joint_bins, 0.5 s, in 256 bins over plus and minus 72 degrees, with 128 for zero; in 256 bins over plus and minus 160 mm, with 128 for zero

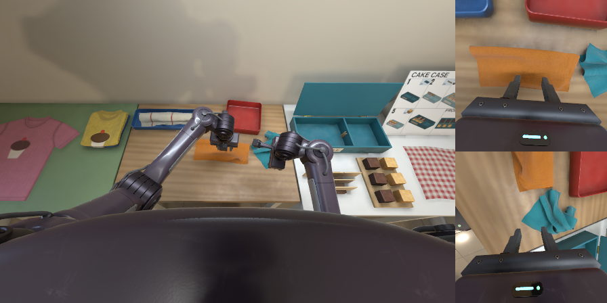R joints -6 6 0 109 -67 -84 -10, 430 -172 112, 27 -1 -96, 94 -19 27, 42. L joints 29 2 -35 67 -64 -75 90, 505 19 63, 14 0 -99, -11 -99 -1, 44. Torso joints 864. Base. Head 0 62. Camera 119 11 756, 47 -1 -88, 0 -100 1

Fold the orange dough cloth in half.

129 128 125 128 129 126 129 97 127 130 130 130 126 129 128 103 128 128 58 128 128 128
